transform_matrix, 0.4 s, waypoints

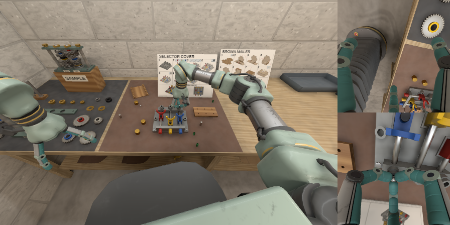R 598 -191 887, 0 0 -100, 54 84 0, 7, tips 0 -12 132, 10 5 132, -11 6 132. L 380 300 991, 0 0 -100, 87 50 0, 142, tips 0 83 147, 70 -41 147, -71 -41 147. Base. Head -12 46. Camera 105 -16 1376, 67 -15 -72, -21 -98 0
right matrix: -0.841 0.540 0.002 0.598 0.540 0.841 0.003 -0.191 0.000 0.004 -1.000 0.887; gripper: 0.007; thumb: 0.000 -0.012 0.132; index: 0.010 0.005 0.132; middle: -0.011 0.006 0.132
left matrix: -0.501 0.865 0.000 0.380 0.865 0.501 -0.005 0.300 -0.004 -0.002 -1.000 0.991; gripper: 0.142; thumb: 0.000 0.083 0.147; index: 0.070 -0.041 0.147; middle: -0.071 -0.041 0.147
base: 0.000 0.000 0.000
head: -0.215 0.806

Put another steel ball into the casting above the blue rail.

right matrix: -0.845 0.534 0.005 0.598 0.534 0.845 0.001 -0.191 -0.004 0.003 -1.000 0.887; gripper: 0.009; thumb: 0.000 -0.014 0.132; index: 0.012 0.006 0.132; middle: -0.012 0.006 0.132
left matrix: -0.501 0.865 0.000 0.380 0.865 0.501 -0.004 0.299 -0.004 -0.002 -1.000 0.991; thumb: 0.000 0.082 0.146; index: 0.071 -0.041 0.147; middle: -0.071 -0.041 0.146
base: 0.000 -0.001 0.000
head: -0.210 0.806
